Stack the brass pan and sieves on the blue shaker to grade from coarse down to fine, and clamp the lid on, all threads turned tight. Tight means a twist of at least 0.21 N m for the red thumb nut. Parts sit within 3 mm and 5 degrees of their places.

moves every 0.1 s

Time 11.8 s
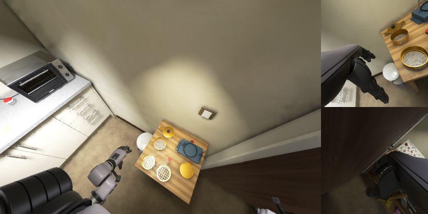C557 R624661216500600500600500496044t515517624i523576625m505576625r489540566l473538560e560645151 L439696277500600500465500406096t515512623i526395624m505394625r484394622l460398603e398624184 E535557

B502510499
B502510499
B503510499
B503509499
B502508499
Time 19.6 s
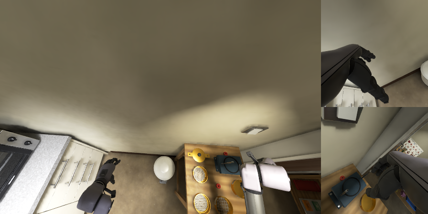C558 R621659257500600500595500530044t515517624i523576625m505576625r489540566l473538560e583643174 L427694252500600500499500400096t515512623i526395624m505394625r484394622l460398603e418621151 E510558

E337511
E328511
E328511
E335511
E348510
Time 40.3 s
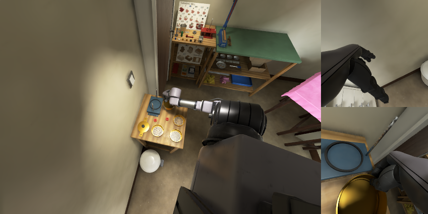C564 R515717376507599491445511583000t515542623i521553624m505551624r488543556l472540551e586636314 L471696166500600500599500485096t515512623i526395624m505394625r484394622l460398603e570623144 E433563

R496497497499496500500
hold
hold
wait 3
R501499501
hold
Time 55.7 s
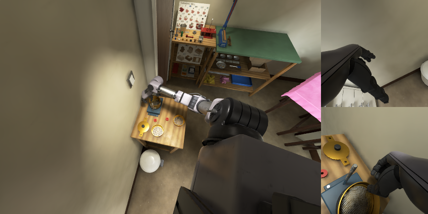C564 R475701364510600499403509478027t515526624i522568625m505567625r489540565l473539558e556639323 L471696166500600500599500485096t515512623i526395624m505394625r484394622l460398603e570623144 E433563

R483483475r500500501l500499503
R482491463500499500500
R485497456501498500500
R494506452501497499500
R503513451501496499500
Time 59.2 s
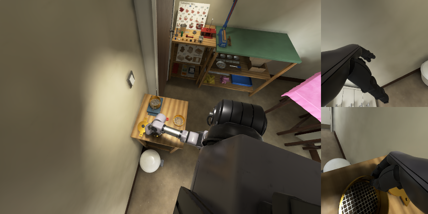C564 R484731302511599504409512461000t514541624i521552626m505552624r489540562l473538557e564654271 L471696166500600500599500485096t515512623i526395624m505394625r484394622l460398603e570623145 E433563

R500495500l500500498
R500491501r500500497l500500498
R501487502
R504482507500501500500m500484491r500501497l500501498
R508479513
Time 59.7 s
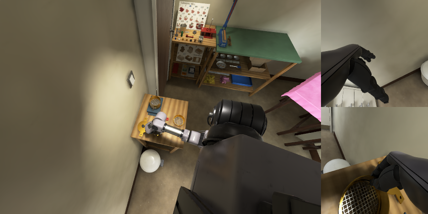C564 R485724304511599505408512462000t514541624i521551626m505552624r488541558l473538554e566654272 L471696166500600500599500485096t515512623i526395624m505394625r484394622l460398603e570623145 E433563

R511478519500502499500
R511481519500502499500t507537479r500501498l500501498
R509487516500502500500
R507491511500502500500
R504495506
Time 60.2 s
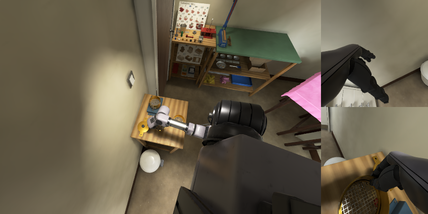C564 R490717311511599504407512465000t514541624i521551626m505552624r488542556l472539552e574652281 L471696166500600500599500485096t515512623i526395624m505394625r484394622l460398603e570623144 E433563

R501498502
hold
hold
R503496506
R508491513500501500500
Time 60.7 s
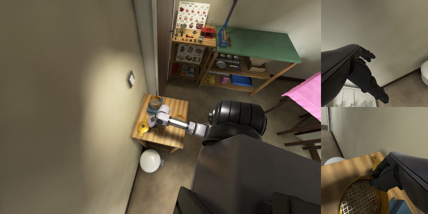C564 R490716313511599504407512465000t514541624i521551626m505552624r488542556l472539552e575651282 L471696166500600500599500485096t515512623i526395624m505394625r484394622l460398603e570623145 E433563

R514486523500503500500
R517483530500504500500
R521481537500505500500
R522481541499505500500
R522481544499505500500
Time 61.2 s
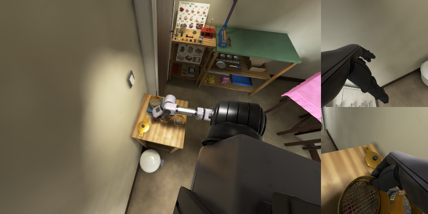C564 R500707330511599503405512473000t514541624i521551626m505552624r488542556l472539552e588641303 L471696166500600500599500485096t515512623i526395624m505394625r484394622l460398603e570623144 E433563

R520481548499505501500
R515483549499505501500
R508485550499504501500
R497487547499503501500
R488488544499502501500
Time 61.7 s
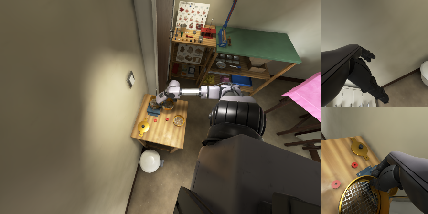C564 R504699355510600500403509479000t514541624i521551626m505552624r488542556l472539552e592620329 L471696166500600500599500485096t515512623i526395624m505394625r484394622l460398603e570623144 E433563

R478491535
R470495526500498500500
R464500513500495500500
R459503505500492500500t508537478i498477488m500485491r500501500l500501499
R461505500500490500500
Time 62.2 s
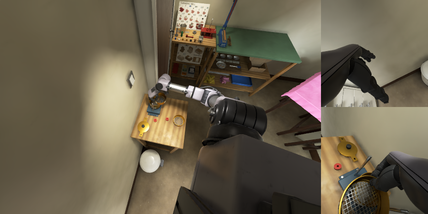C564 R487698364509600499404508472000t514541624i521551626m505551624r488542556l472540551e573631329 L471696166500600500599500485096t515512623i526395624m505394625r484394622l460398603e570623145 E433563

R467505498500490500500
R475505499500492500500
R483504500500494500500
R491502501
hold
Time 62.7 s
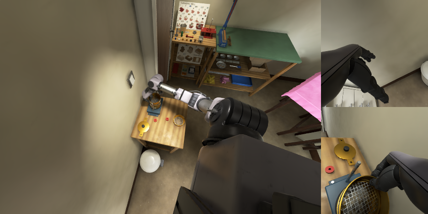C564 R477700364508600500408507461000t515541624i521551626m505551624r488543556l472540551e556637326 L471696166500600500599500485096t515512623i526395624m505394625r484394622l460398603e570623145 E433563

R500500500501500499500
hold
hold
R501503500500500501500
R501506500
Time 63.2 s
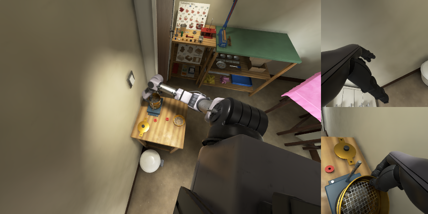C564 R477701364508600500408508461000t515541624i521551626m505551624r488543556l472540551e556637325 L471696166500600500599500485096t515512623i526395624m505394625r484394622l460398603e570623145 E433563

R501508500
R499508500
R499507501
R500506501
Ri498476488m500486492
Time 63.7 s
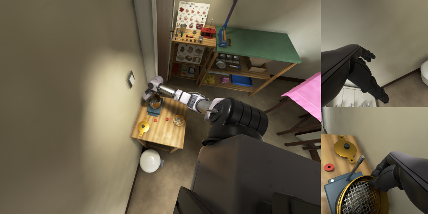C564 R477705364508600500408507461000t515541624i521551626m505551624r488543556l472540551e554638324 L471696166500600500599500485096t515512623i526395624m505394625r484394622l460398603e570623145 E433563

R500501500
hold
hold
Rt506529485i499482491m500489494
R500499500t502511496i499494497m500496498
Rt500499500i500501500m500501500
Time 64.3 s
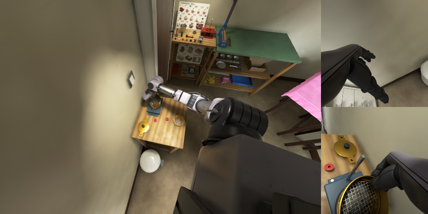C564 R477705364508600500408507461000t515540624i521552626m505552624r488543556l472540551e554638324 L471696166500600500599500485096t515512623i526395624m505394625r484394622l460398603e570623145 E433563

hold
Ri500501500m500501500
R500499500t500500499m500501500
R500497500t500498500i500502500m500503500
R500494500t500493500i501508499m500507500r500499503l500499502
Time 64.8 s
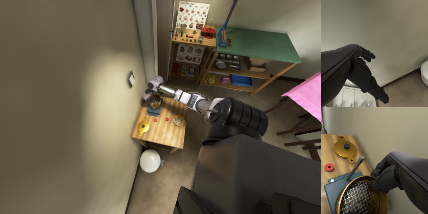C564 R477704364508600500408508461003t514537624i521555626m505555625r488543556l472540551e554638324 L471696166500600500599500485096t515512623i526395624m505394625r484394622l460398603e570623145 E433563

R500488500t500489500i501513500m500510500r500499505l501498505
R501481500t500489500i501512499m500511500r500499505l501497506
R504475501t500493500i501508500m500508501r500499505l500498506
R510474502500501500500t501498501i500503500r500499505
R523479503500503500500t501500500r500499504
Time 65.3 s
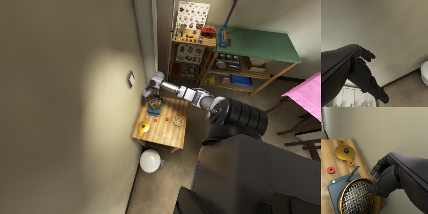C564 R480693364508600501408508462027t515526624i522568625m505567625r489541564l473537558e561635328 L471696166500600500599500485096t515512623i526395624m505394625r484394622l460398603e570623144 E433563

R536486503500504500500r500499503l500500501
R547491498501505500500l500500501
R550495491501504499500
R547505479500503499500
R542513470500502499500
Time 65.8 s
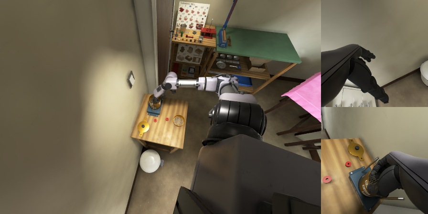C564 R503692359509600502405510469026t515526624i522568626m505567626r489540566l473537559e587614337 L471696166500600500599500485096t515512623i526395624m505394625r484394622l460398603e570623144 E433563

R538522463
R534527462500500499500
R532532461
R529533462501500499500
R529534464
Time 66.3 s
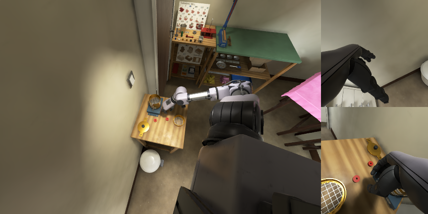C564 R520707340511599503405511470026t515526624i522568626m505567626r489540566l473537559e601613328 L471696166500600500599500485096t515512623i526395624m505394625r484394622l460398603e570623145 E433563

R528533465
R525530469
R519525475
R513518482
R509513488
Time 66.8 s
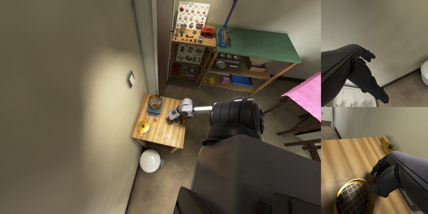C564 R530720327511599503405511469026t515526624i522568626m505567626r489540566l473537559e608623309 L471696166500600500599500485096t515512623i526395624m505394625r484394622l460398603e570623145 E433563

R505507494
hold
hold
hold
R499508501t500502501i500496500m500496500
R499516501501500499500t500504501i499494500m500495500
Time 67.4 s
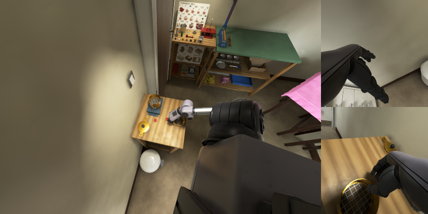C564 R531722326511599503406512469025t515527624i522567626m505567626r489540566l473537559e608625306 L471696166500600500599500485096t515512623i526395624m505394625r484394622l460398603e570623145 E433563

R499520499t500504500m500494500
R500519499t500506500i499494500m500494500
R501514501t500506500i499494500m500494500
R500509501i499494500m500494500
Rt500506500i499493500m500494500
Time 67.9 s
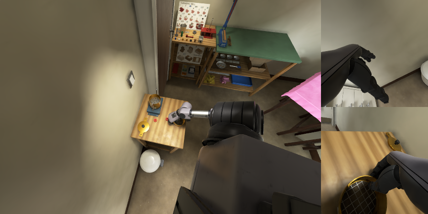C564 R531730326512599504406513469008t515534625i521558626m505557626r489540566l473537559e604631301 L471696166500600500599500485096t515512623i526395624m505394625r484394622l460398603e570623145 E433563

Rt500506500i499493500m500494500
Rt500506499m500495499
Rt500505499m500498499
Rt501516494i499490496m500493496r500500499l500500499
Rt504529486i499483492m500487492r500500497l500500497
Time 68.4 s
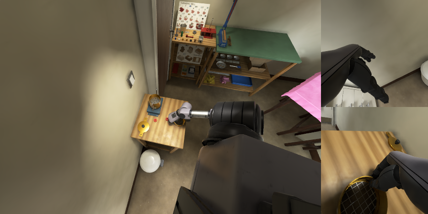C564 R531730326512599504406513469000t515539625i521552626m505552625r489540566l473537559e604631301 L471696166500600500599500485096t515512623i526395624m505394625r484394622l460398603e570623145 E433563

Rt506539477i498478488m500482488
R500500500m500483489r500500497
Ri498477489m500482490r500500497l500500498
R500498500t506537479l500500498
R500495500r500500497l500500498
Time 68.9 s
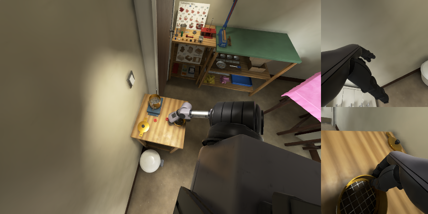C564 R531730326512599504406512470000t515541624i521552626m505551625r489540561l473537555e604631301 L471696166500600500599500485096t515512623i526395624m505394625r484394622l460398603e570623145 E433563

R499488501i498477488r500501497l500500498
R497482503
R492476510500501500500m500483489r500501497l500501498
R487474516
R486478516500501500500
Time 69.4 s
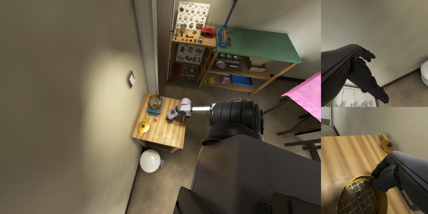C564 R527720330512599504405512470000t515541624i521552626m505551625r488541557l473538552e606625308 L471696166500600500599500485096t515512623i526395624m505394625r484394622l460398603e570623144 E433563

R489484512t507537478r500501499l500501499
R494492506
R498497503
hold
Rr500501500l500501499
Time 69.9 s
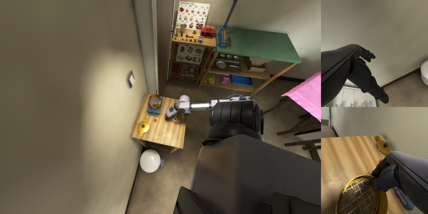C564 R525717333512599504405512471000t515541624i521552626m505551625r488542556l472539552e605623313 L471696166500600500599500485096t515512623i526395624m505394625r484394622l460398603e570623145 E433563

R499499501
R496494505
R491487511500501500500
R484479520500502500500
R478473525500502500500
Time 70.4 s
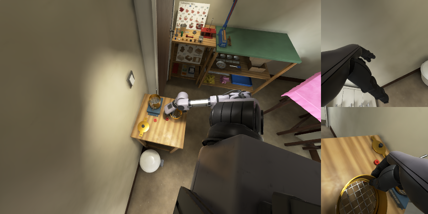C564 R520711338511599504405512473000t515541624i521552626m505551625r488543556l472540551e604620318 L471696166500600500599500485096t515512623i526395624m505394625r484394622l460398603e570623145 E433563

R473466530500502500500
R471463532499502501500
R470463534499502501500
R469466534500502501500
R466472533500502501500
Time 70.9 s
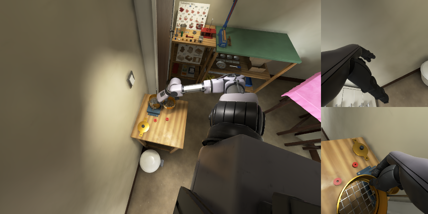C564 R505693355510599503404510476000t515541624i521552626m505551625r488543556l472540551e594610335 L471696166500600500599500485096t515512623i526395624m505394625r484394622l460398603e570623144 E433563

R463479531
R458490526500499501500
R455500518500497501500
R455506510500496501500
R462507505501496500500i498477488m500484490
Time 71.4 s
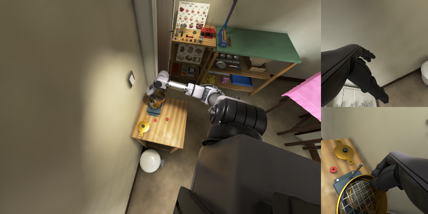C564 R483691365508600502404508472000t515541624i521552626m505551625r488543556l472540551e573629331 L471696166499600500599500485096t515512623i526395624m505394625r484394622l460398603e570623145 E433563

R472506503501497500500
R480504502500497500500
R490502501
hold
R500500500
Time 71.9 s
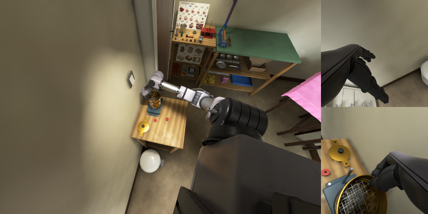C564 R477692365508600502405508469000t515541624i521552626m505551625r488543556l472540551e560635328 L471696166500600500599500485096t515512623i526395624m505394625r484394622l460398603e570623145 E433563

R500499501501500500500
hold
R500500500
R500503500
R500507501
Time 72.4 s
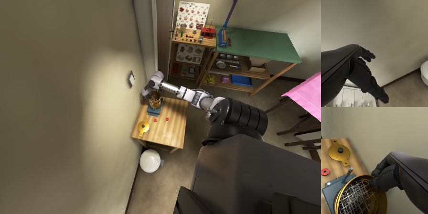C564 R476693366508600503405508469000t515541624i521552626m505551625r488543556l472540551e560635327 L471696166500600500599500485096t515512623i526395624m505394625r484394622l460398603e570623145 E433563

R500509501
R499508501
R500507500
R500506501
hold
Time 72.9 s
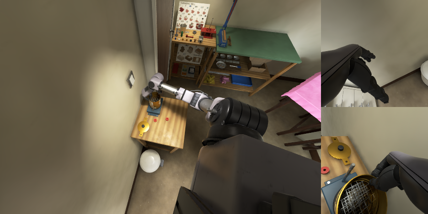C564 R476697366508600502405508469000t515541624i521552626m505551625r488543556l472540551e558636326 L471696166500600500599500485096t515512623i526395624m505394625r484394622l460398603e570623145 E433563

hold
R500500500
hold
hold
hold
R500499500t503520492i499487495m500492496
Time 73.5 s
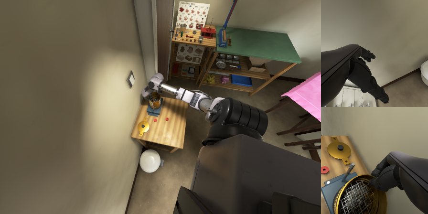C564 R476697366508600503405508469000t515541624i521552626m505551625r488543556l472540551e558637326 L471696166500600500599500485096t515512623i526395624m505394625r484394622l460398603e570623145 E433563

R500498500t499500500i500499500m500499500
Rt500499500i500501500m500501500
hold
Rt500501499i500501499m500501499
R500499500t500500499m500501499
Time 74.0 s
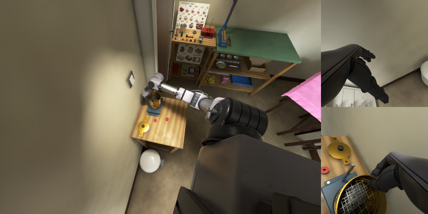C564 R476697366508600503405508469001t515538624i521554626m505553625r488543556l472540551e558636326 L471696166500600500599500485096t515512623i526395624m505394625r484394622l460398603e570623145 E433563

R500497500t500496500i500505500m500505500
R500495500t500491500i501512500m500510501r500498504l500499504
R500488500t500488500i501512500m500512501r500497506
R500481500t500488500i501511499m500512500r500497507l500499505
R499476498t500489500i501509500m500511500r500499506l500499505
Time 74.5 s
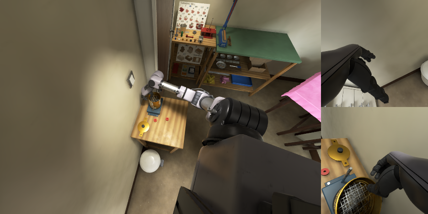C564 R476691366508600503405508469027t515525624i522568625m505566625r489540562l473539555e560635328 L471696166500600500599500485096t515512623i526395624m505394625r484394622l460398603e570623144 E433563

R496477494t500489500i501510500m500511500r500500504
R490484483t500493500m500508500l500499503
R485493473499499501500t500497500m500505500r500500501
R482506462
R481516456499499502500
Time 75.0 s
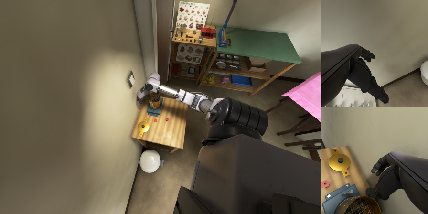C564 R470687353507600502405507468044t515517624i523576625m505576625r489540566l473538559e559638324 L471696167500600500599500485096t515512623i526395624m505394625r484394622l460398603e570623145 E433563

R484527453499500503500
R490533457499502503500
R494538459499503502500
R496541460500504502500
R497541462500504502500
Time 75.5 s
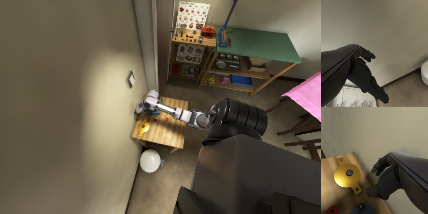C564 R465705332502600501404503472044t515517624i523576625m505576625r489540566l473538559e556650302 L471696166500600500599500485096t515512623i526395624m505394625r484394622l460398603e570623145 E433563

R497541462500504502500
R497534468500503502500
R497528474500503501500
R498522481
R499515486
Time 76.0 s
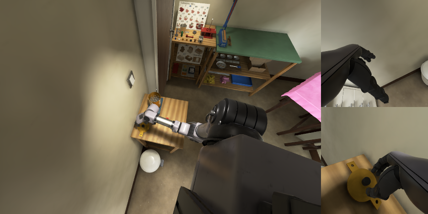C564 R464721318501600500403501477044t515517624i523576625m505576625r489540566l473538559e553654284 L471696166500600500599500485096t515512623i526395624m505394625r484394622l460398603e570623145 E433563

R500507493
R500502498500501500500
hold
hold
R500508500500500501500t500503500i500498500m500499500
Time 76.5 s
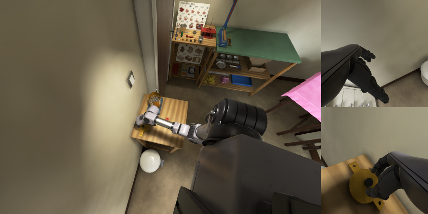C564 R464722316501600500402501478044t515517624i523576625m505576625r489540566l473538559e553654282 L471696166500600500599500485096t515512623i526395624m505394625r484394622l460398603e570623145 E433563

R500515500t500506500i500495500m500495500
R501516500
R500510500t500504500i500495500m500495500
R500505500t500504500i500495500m500495500
Ri500495500m500495500
